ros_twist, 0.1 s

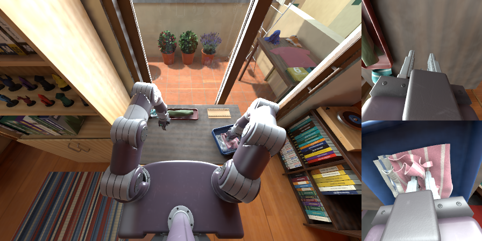R 393 -379 25, 0 1 -100, 24 -97 -1, 20. L 476 119 75, 1 0 -100, -97 26 -1, 34. Base. Head 0 57. Camera 13 -1 891, 54 0 -84, 0 -100 0

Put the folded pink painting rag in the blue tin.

right_twist: {linear: {x: 0.003, y: -0.017, z: -0.001}, angular: {x: 0.00, y: 0.00, z: 0.00}}
right_gripper: {position: 0.020}
left_twist: {linear: {x: 0.000, y: 0.000, z: 0.000}, angular: {x: 0.00, y: 0.00, z: 0.00}}
left_gripper: {position: 0.034}
cmd_vel: {linear: {x: 0.000, y: 0.000}, angular: {z: 0.00}}
head: {pan: 0.00, tilt: 0.00}
